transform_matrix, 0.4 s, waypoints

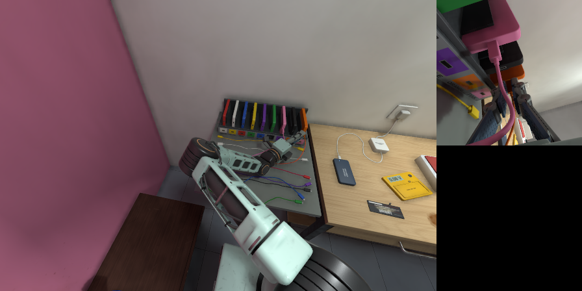R 663 -89 86, 78 -63 4, -5 1 100, 11. Base. Camera -7 154 696, 63 16 -76, 24 -97 0
matrix: 0.627 -0.047 0.778 0.663 0.779 0.009 -0.627 -0.089 0.022 0.999 0.042 0.086; gripper: 0.011
base: 0.000 0.000 0.000

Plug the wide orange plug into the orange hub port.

matrix: 0.625 -0.046 0.780 0.659 0.781 0.008 -0.625 -0.087 0.023 0.999 0.041 0.086; gripper: 0.022
base: 0.001 0.000 0.000
